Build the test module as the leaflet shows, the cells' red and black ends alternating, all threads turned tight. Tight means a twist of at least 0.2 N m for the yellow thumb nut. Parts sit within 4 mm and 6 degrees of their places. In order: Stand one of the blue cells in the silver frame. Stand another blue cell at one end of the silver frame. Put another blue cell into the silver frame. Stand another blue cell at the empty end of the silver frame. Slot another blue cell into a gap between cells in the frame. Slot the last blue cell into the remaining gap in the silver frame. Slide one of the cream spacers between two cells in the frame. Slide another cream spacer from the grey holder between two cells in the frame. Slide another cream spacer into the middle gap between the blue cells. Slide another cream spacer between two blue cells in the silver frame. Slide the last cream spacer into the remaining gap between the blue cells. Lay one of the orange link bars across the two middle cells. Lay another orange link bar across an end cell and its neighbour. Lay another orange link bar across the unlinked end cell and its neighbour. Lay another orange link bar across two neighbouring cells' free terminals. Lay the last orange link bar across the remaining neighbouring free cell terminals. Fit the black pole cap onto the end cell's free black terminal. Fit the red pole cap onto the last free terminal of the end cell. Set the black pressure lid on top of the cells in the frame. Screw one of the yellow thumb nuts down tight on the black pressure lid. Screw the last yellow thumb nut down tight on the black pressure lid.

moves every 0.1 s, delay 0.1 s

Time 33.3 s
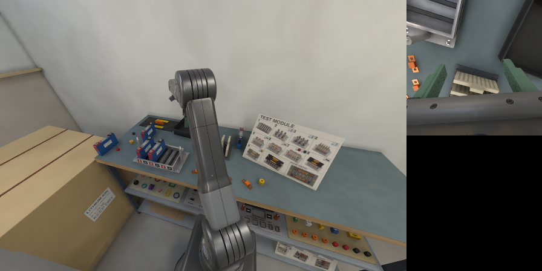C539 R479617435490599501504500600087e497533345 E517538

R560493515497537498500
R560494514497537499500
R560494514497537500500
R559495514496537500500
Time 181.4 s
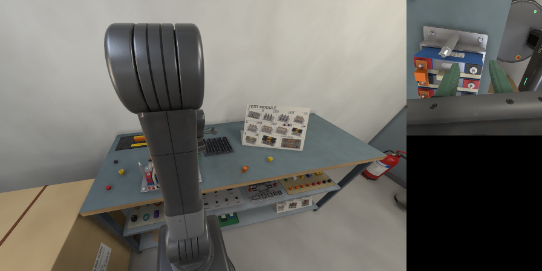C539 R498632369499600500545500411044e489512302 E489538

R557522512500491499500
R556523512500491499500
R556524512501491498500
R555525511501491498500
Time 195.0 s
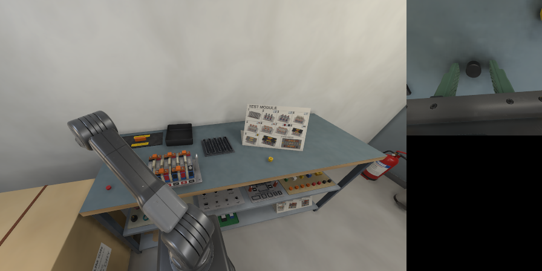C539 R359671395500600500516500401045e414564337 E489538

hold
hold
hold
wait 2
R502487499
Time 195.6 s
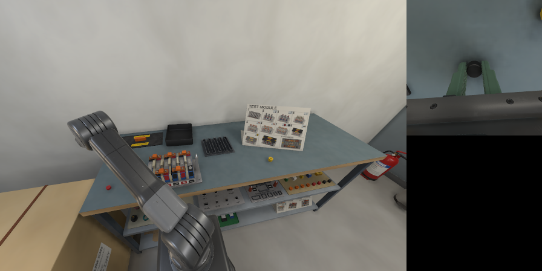C539 R359671395500600500516500401022e414564337 E489538

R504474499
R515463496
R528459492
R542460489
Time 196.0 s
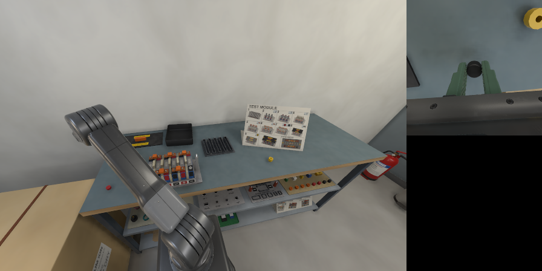C539 R365657394500600500516500401022e421553334 E489538

R550466487
R554472486
R556477485
R557480485
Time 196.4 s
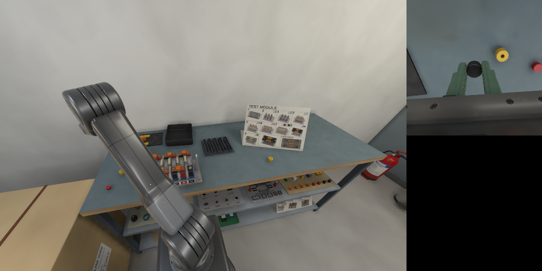C539 R387645388500600500516500401022e437535327 E489538

R558482484
R558484484
R558486484
R559488485
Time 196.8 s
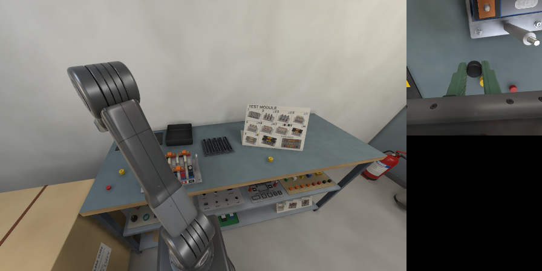C539 R412638382500600500516500401022e453524319 E489538

R560488485
R560489484
R560491484
R560492485
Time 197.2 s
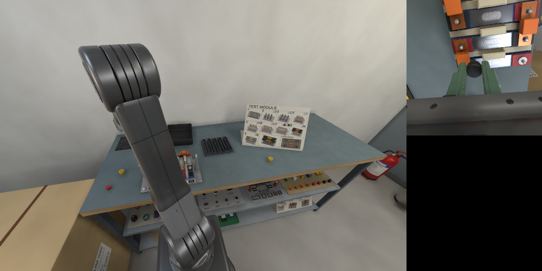C539 R438633375499600500516500401022e469516310 E489538

R559493485
R559495484
R560496484
R559498485
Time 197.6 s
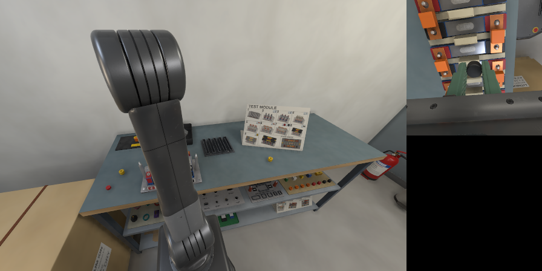C539 R464631369499600500516500401022e481512300 E489538

R554501487
R541504490
R527506494
R514505498
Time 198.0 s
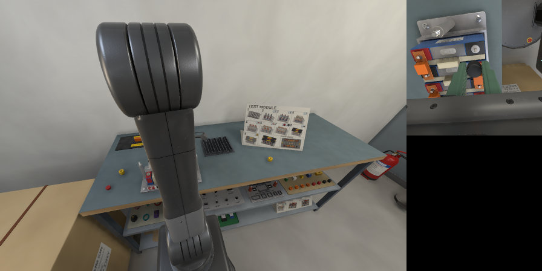C539 R482633364499600500516500401022e486512296 E489538

hold
R500500500
hold
hold
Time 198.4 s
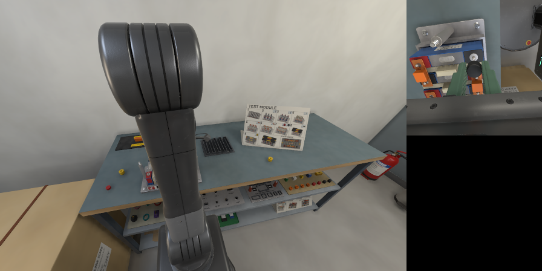C539 R483633364500600500516500401022e486512296 E489538

hold
R499500500
hold
R499500500
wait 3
R500507500
R500514500
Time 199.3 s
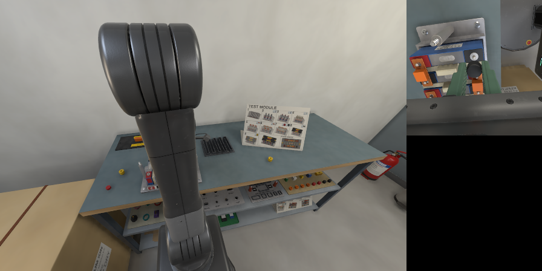C539 R482634365500600500516500401022e485512298 E489538

R500517500
R501515500
R501512499
R500509499
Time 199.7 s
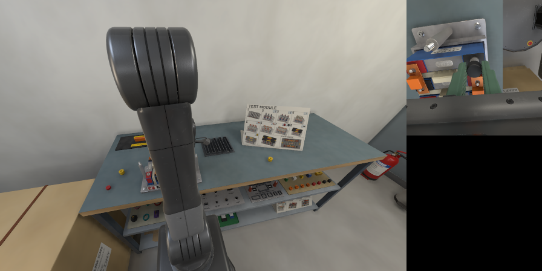C539 R483641364500600500516500401022e484513303 E489538

R500507499
R500506500
hold
hold
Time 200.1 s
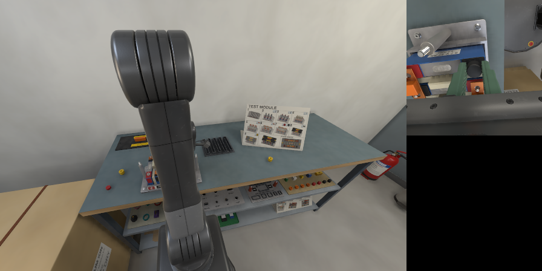C539 R483643364500600500516500401022e483513306 E489538

R500502500500500500510
R500502500500500500509
hold
hold
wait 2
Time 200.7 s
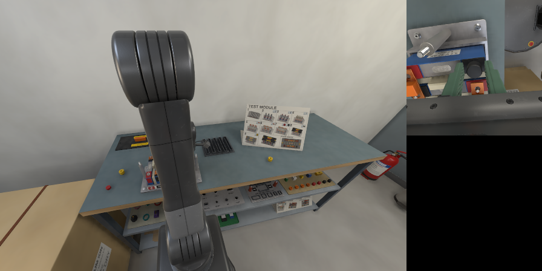C539 R483644365500600500516500401031e483513306 E489538

R500497499
R499488499
R496478499
R484473497
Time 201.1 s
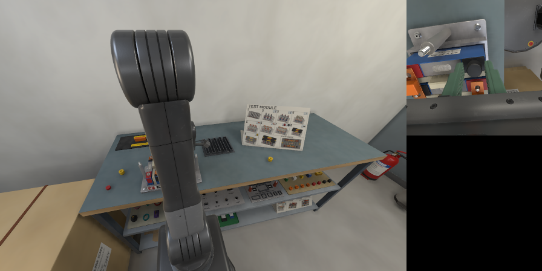C539 R482640364500600500516500401031e484512301 E489538

R469472495500500500514
R455477494
R446484493
R441490493
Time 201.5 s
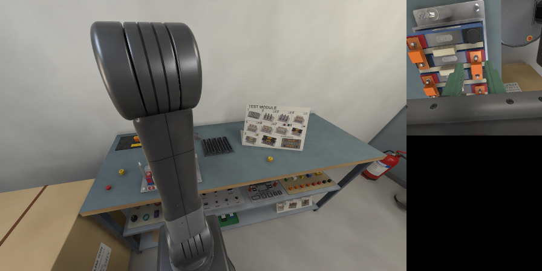C539 R467630362500600500516500401039e484511294 E489538

R440494492
R440497492
R440500492
R440502493
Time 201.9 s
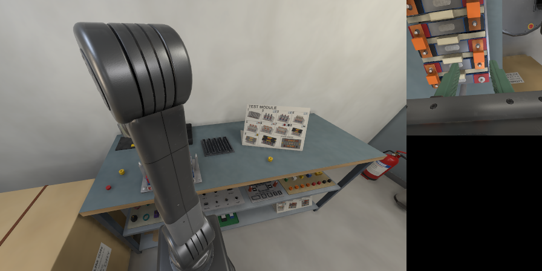C539 R441627359501600500516500401045e477512296 E489538

R440505493
R440507492
R441509492
R442512493
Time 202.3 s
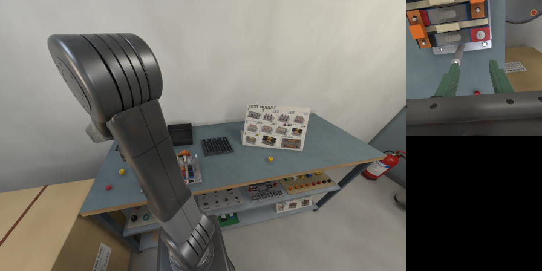C539 R415629355501600500516500401045e463516302 E489538

R442515493
R443518493
R445522493
R449529494
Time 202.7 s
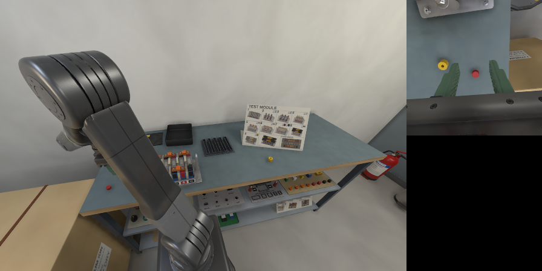C539 R391636352501600500516500401045e445523306 E489538

R455536495
R469542496
R484545498
R495539500
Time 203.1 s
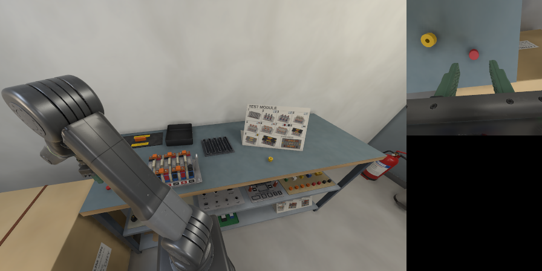C539 R374652350501600500516500401045e429534309 E489538

R500528500
R502514500
R502504500
R501500500
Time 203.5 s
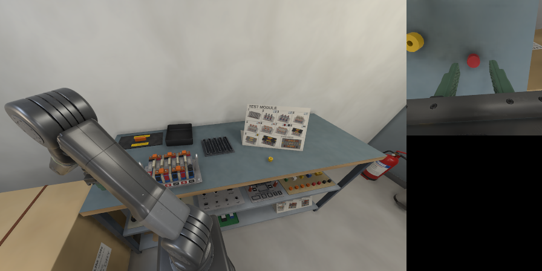C539 R373663350500600500516500401045e425537311 E489538

hold
R500501499
R500508500
R499515500
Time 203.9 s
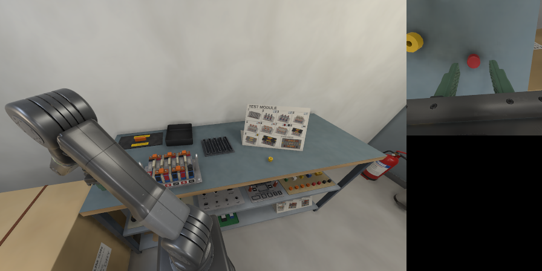C539 R373664350500600500516500401045e424538311 E489538

R500517500
R500515500
R501509500
R501503500
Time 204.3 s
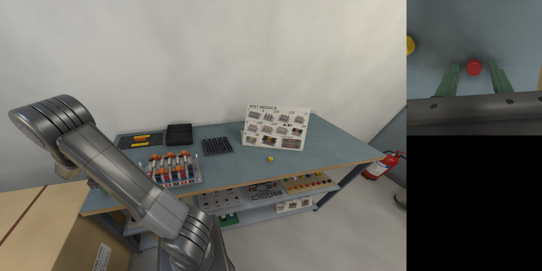C539 R372671350500600500516500401045e420542313 E489538

hold
R501499499500500500472
hold
hold
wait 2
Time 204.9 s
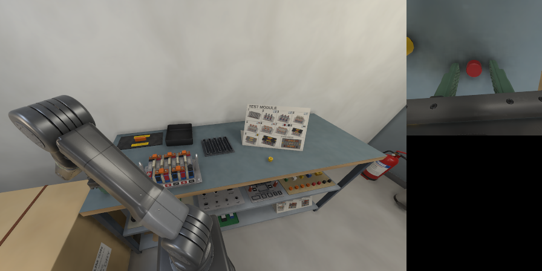C539 R372671350500600500516500401042e420542313 E489538

hold
hold
hold
R502499500500500501494
hold
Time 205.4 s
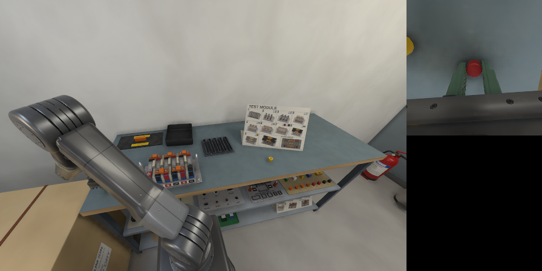C539 R372671350500600500516500401022e420542313 E489538

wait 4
R501499499
hold
hold
hold
R502488499
R504475499
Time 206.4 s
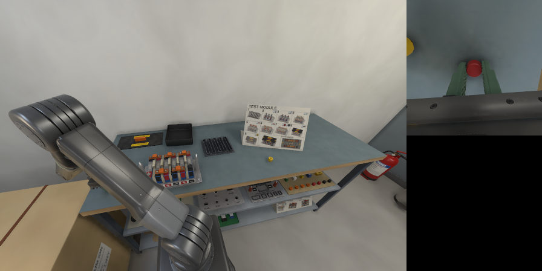C539 R373670350500600500516500401022e421540312 E489538

R515463500
R528458501
R540460502
R548465503
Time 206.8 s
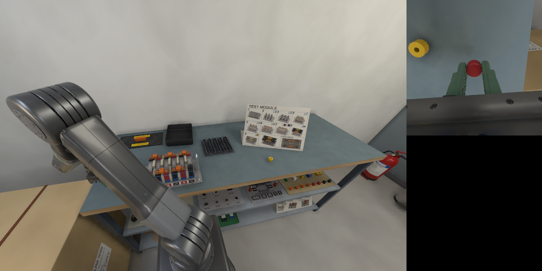C539 R381655350499600500516500401022e436529309 E489538

R553470503
R555474502
R556477503
R557479503
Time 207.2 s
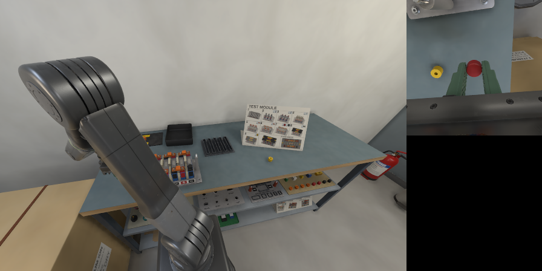C539 R403642352499600500516500401022e455519305 E489538

R556481503
R553484503
R542488502
R529493501
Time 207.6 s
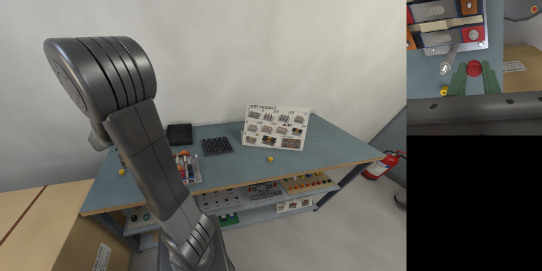C539 R426634353499600500516500401022e471514299 E489538

R514497501
R504499501500500499500
hold
hold
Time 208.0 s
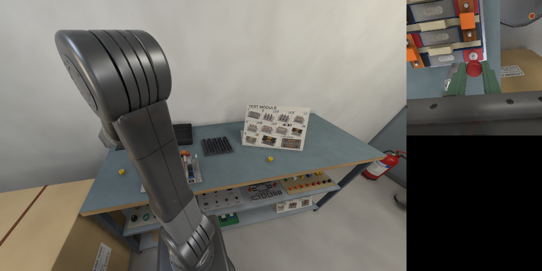C539 R431633354500600500516500401022e473513298 E489538

hold
hold
R500507500
R500514500
R500516500
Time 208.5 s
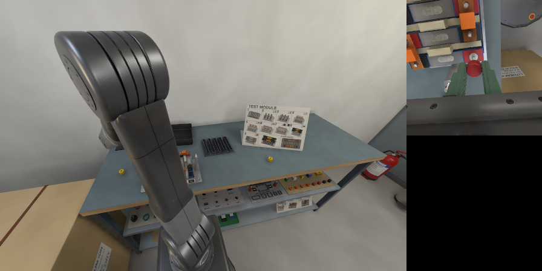C539 R431636354500600500516500401022e471514300 E489538

R501515500
R501512500
R501509500
R501507500
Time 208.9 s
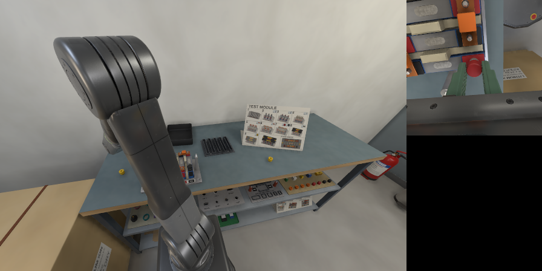C539 R431642354500600500516500401022e467515303 E489538

R501506500
hold
R500501499
hold
hold
